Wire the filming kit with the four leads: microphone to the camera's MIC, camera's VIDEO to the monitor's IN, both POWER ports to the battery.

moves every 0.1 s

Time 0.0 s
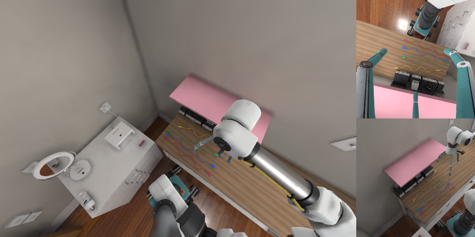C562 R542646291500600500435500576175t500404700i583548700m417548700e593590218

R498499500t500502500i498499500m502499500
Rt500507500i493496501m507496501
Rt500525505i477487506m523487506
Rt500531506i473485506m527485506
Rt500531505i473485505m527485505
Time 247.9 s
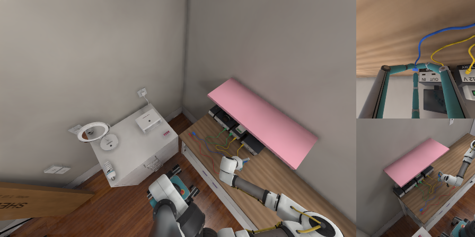C562 R621739285568572515509472595015t500491699i507504699m479512700e619639212

R518503512501475500500e509524446
R520504513500476500500e507524446
R522505515500478499500e505524451
R523506515500481499500e502524460
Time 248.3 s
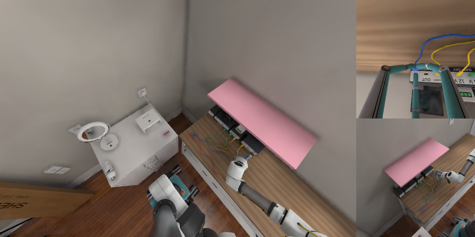C562 R628740291561572534481472594015t500491699i507504699m479512700e622647197

R521506515501486499500e501523470
R518504514e500523482
R511503509500496500500e500517489
hold
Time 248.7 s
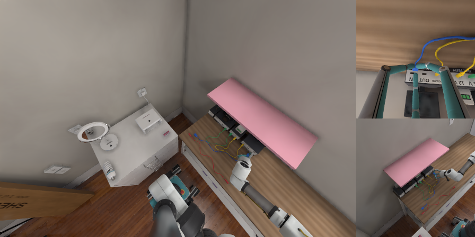C562 R633742296557572540472472592015t500491699i507504699m479512700e622653190

hold
hold
hold
hold
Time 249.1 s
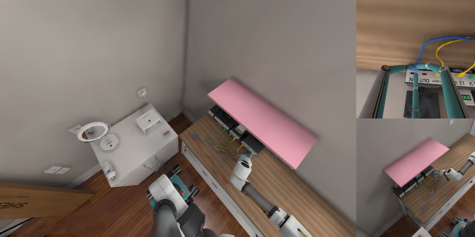C562 R633742296557572540472472592015t500491699i507504699m479512700e622654189

hold
hold
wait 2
R502497499499499500500
R505495498498497501500e499502488
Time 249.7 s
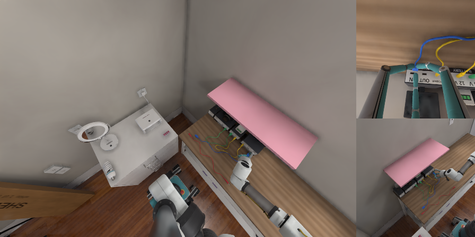C562 R633742296557572540472472592015t500491699i507504699m479512700e622654189

R508493497498497501500e499503484
R508493498498496501500e499503483
R507494499e499504487
R506495501498498500500e499506492
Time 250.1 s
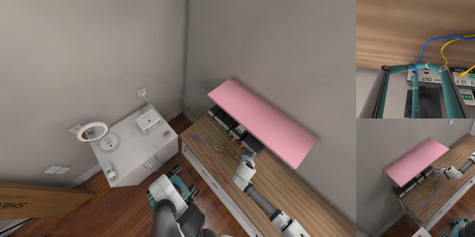C562 R636741295555574540469473591015t500491699i507504699m479512700e622655185

R504497501499499500500
R502498501
hold
hold
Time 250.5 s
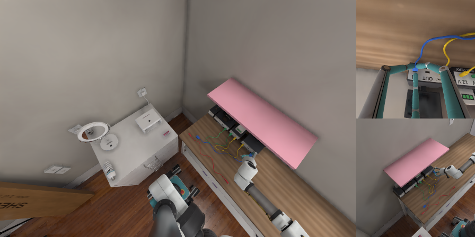C562 R637741295554574540468474591015t500491699i507504699m479512700e622656184

hold
hold
hold
hold
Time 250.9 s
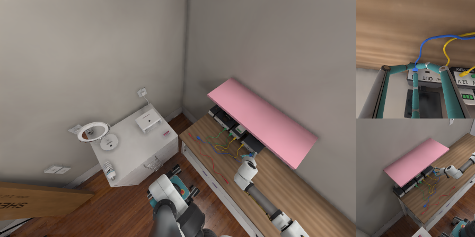C562 R637741295554574540468474591015t500491699i507504699m479512700e622656184

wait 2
R499499501
R500499501
R501499502
R502499502
